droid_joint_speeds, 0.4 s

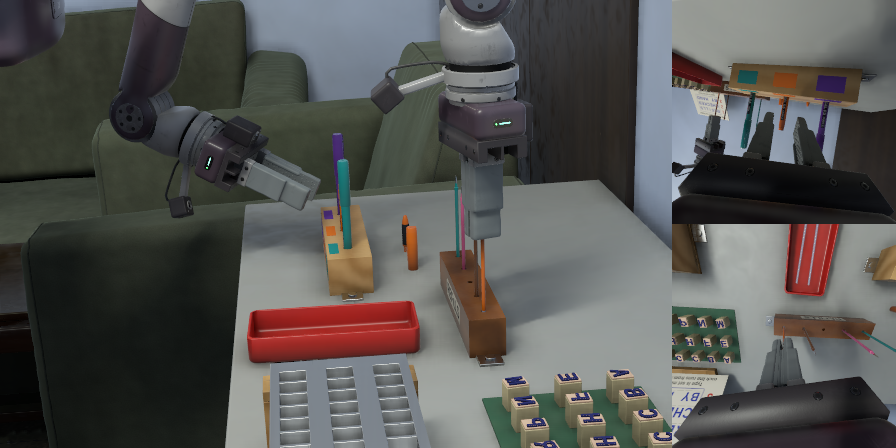R joints 17 60 19 69 0 33 -20, 517 -326 130, 0 0 -100, -6 100 0, 3. L joints -31 60 62 78 0 -85 0, 404 -15 91, 78 -46 -43, 51 86 0, 30. Torso joints 824. Base. Camera 165 -1286 466, 20 93 -31, 97 -23 -6

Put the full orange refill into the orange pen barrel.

[-0.02, -0.36, -0.01, 0.23, 0.01, 0.14, -0.07, 1.00, 0.00, 0.00, 0.00, 0.00, 0.00, 0.00, 0.00, 0.68, 0.000, 0.000, 0.000, 0.000]
